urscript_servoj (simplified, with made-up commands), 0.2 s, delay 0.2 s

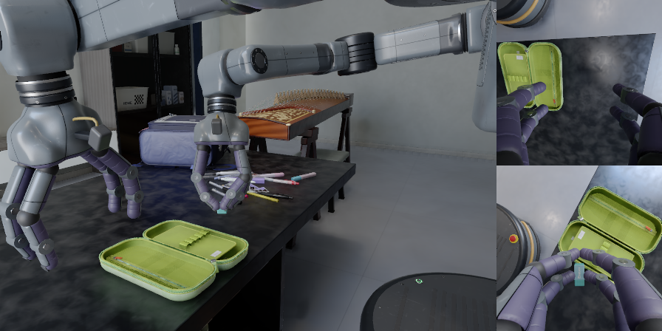R joints 80 2 -91 82 92 -73 49, 548 252 98, -16 27 -95, 88 48 -1, 0, tips 23 -7 175, 22 9 176, -22 17 176, -22 -17 176. L joints 82 79 -87 94 96 -84 -78, 596 524 141, -1 -14 -99, 5 99 -14, 115, tips 22 67 176, 22 -67 176, -22 -67 176, -22 67 176. Torso joints 314. Camera 168 816 356, 48 -84 -26, -87 -49 0
right: servoj([1.3887, 0.0422, -1.5954, 1.4251, 1.6088, -1.2737, 0.8490])
right: rq_move(255)
right: set_thumb([0.023, -0.007, 0.175])
right: set_index([0.022, 0.009, 0.176])
right: set_middle([-0.022, 0.017, 0.176])
right: set_ring([-0.022, -0.017, 0.176])
left: servoj([1.4298, 1.3874, -1.5123, 1.6478, 1.6787, -1.4623, -1.3692])
left: rq_move(62)
left: set_thumb([0.022, 0.067, 0.176])
left: set_index([0.022, -0.067, 0.176])
left: set_middle([-0.022, -0.067, 0.176])
left: set_ring([-0.022, 0.067, 0.176])
set_torso([0.314])

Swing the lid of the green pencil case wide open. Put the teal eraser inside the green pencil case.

right: servoj([1.3664, -0.1195, -1.6466, 1.2794, 1.5775, -1.2051, 0.9216])
right: set_thumb([0.023, -0.004, 0.174])
right: set_index([0.022, 0.005, 0.174])
right: set_middle([-0.022, 0.011, 0.174])
right: set_ring([-0.022, -0.011, 0.174])
left: servoj([1.4905, 1.3880, -1.5744, 1.6482, 1.6901, -1.4590, -1.3695])
left: set_middle([-0.022, -0.068, 0.176])
set_torso([0.311])
